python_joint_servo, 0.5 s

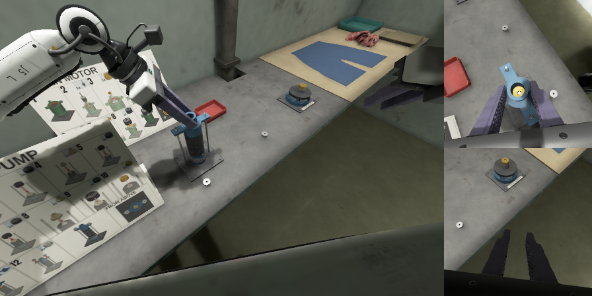R joints 75 96 -52 132 -104 88 59, 409 -446 282, 52 -23 -82, -41 -91 -1, 28. L joints 81 33 -68 95 -85 78 -21, 503 25 218, 8 -51 -86, -99 -16 0, 43. Torso joints 386. Base. Camera 144 -12 528, 60 -10 -79, -16 -99 0
right.servo_j([1.314, 1.673, -0.915, 2.298, -1.809, 1.539, 1.029])
right.gripper.move(0.028)
left.servo_j([1.409, 0.575, -1.195, 1.651, -1.488, 1.359, -0.373])
left.gripper.move(0.043)
torso.move(0.386)
base.move(0.000, 0.000, 0.000)

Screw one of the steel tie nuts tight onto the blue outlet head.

right.servo_j([1.299, 1.683, -0.928, 2.314, -1.751, 1.464, 0.877])
right.gripper.move(0.043)
left.servo_j([1.475, 0.645, -1.137, 1.670, -1.405, 1.449, -0.367])
